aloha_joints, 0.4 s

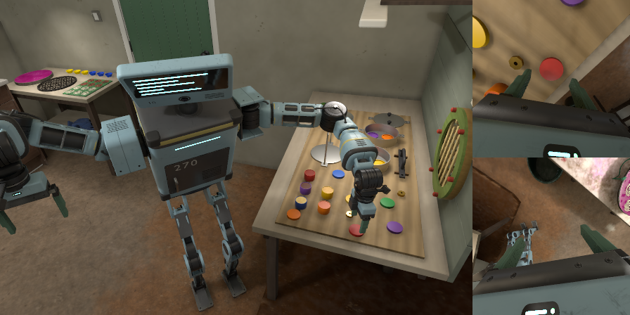R joints 23 122 17 94 124 -102 13, 379 -485 428, 0 0 -100, 0 -100 0, 110. L joints 110 65 -102 84 -90 76 -92, 509 472 69, -1 0 -100, 93 -37 -1, 76. Torso joints 435. Base. Camera 1089 -216 973, -76 29 -58, 40 91 -7
[1.923, 1.137, -1.776, 1.471, -1.566, 1.322, -1.609, 0.69, 0.407, 2.134, 0.302, 1.649, 2.171, -1.779, 0.231, 1.00, 0.435, 0.000, 0.000, 0.000]

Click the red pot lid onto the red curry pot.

[1.842, 1.106, -1.785, 1.423, -1.581, 1.236, -1.620, 0.69, 0.408, 2.134, 0.302, 1.649, 2.171, -1.780, 0.231, 1.00, 0.435, 0.000, 0.000, 0.000]
